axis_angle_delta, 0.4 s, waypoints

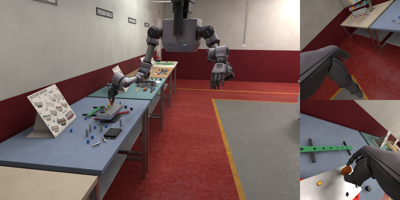R 363 -454 121, 0 0 -100, -58 -81 0, 14, tips 14 26 124, 22 66 126, 5 45 63, -12 43 56, -28 40 51. L 498 375 335, 0 0 -100, -100 0 0, 96, tips 15 12 123, 26 -105 124, 5 -106 125, -16 -106 122, -40 -102 103. Base. Camera 2029 629 615, -89 -40 -24, -41 91 1

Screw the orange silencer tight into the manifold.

right position: 0.0 -0.2 -0.1; rotation: 0.00 0.00 1.00 20.8; gripper: 1.6; thumb: 0.0 -0.2 0.0; index: 0.0 0.1 0.0; middle: 0.0 -0.2 0.8; ring: 0.0 -0.1 0.5; little: 0.1 -0.2 0.6
left position: 0.0 0.0 0.0; index: 0.0 0.0 0.0; middle: 0.0 0.0 0.0
base: 0.0 0.0 0.0
